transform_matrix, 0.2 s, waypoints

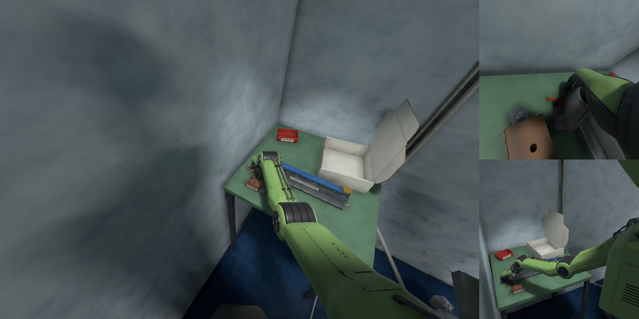R 712 -70 -4, 0 0 -100, 98 18 0, 14, tips 18 27 106, 18 68 107, 6 43 74, -10 40 66. Base. Head 1 45. Camera 131 1 677, 70 1 -71, 2 -100 0
matrix: -0.183 0.983 -0.002 0.712 0.983 0.183 0.000 -0.070 0.000 -0.002 -1.000 -0.004; gripper: 0.014; thumb: 0.018 0.027 0.106; index: 0.018 0.068 0.107; middle: 0.006 0.043 0.074; ring: -0.010 0.040 0.066
base: 0.000 0.000 0.000
head: 0.016 0.790

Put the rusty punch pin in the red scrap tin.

matrix: -0.185 0.983 -0.003 0.712 0.983 0.185 0.002 -0.071 0.003 -0.003 -1.000 -0.005; gripper: 0.007; thumb: 0.018 0.032 0.106; index: 0.018 0.064 0.108
